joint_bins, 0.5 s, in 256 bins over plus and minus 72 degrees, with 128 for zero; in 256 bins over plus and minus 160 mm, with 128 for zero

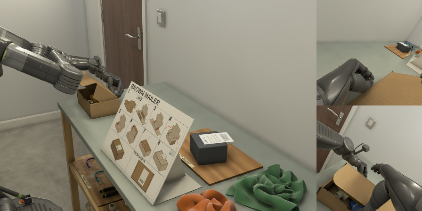R joints 61 26 -84 119 6 -91 83, 454 -21 985, 34 2 -94, 94 6 34, 96, tips 15 -18 118, 21 116 118, 5 117 119, -13 117 115, -28 112 97. L joints 52 8 -52 41 103 -44 -10, 590 -41 883, -28 -74 -61, -93 36 0, 0, tips 15 -42 123, 22 -52 126, 4 -50 125, -13 -51 122, -28 -53 109. Torso joints 377. Base. Camera -54 -1701 1571, 43 81 -39, 88 -47 -1

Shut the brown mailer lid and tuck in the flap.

129 128 129 129 129 126 128 255 129 126 128 128 127 129 128 127 129 128 127 129 128 124 131 128 128 128 128 128 128 128 0 128 128 128 128 128 128 128 128 128 128 128 128 128 128 128 128 128 128 128
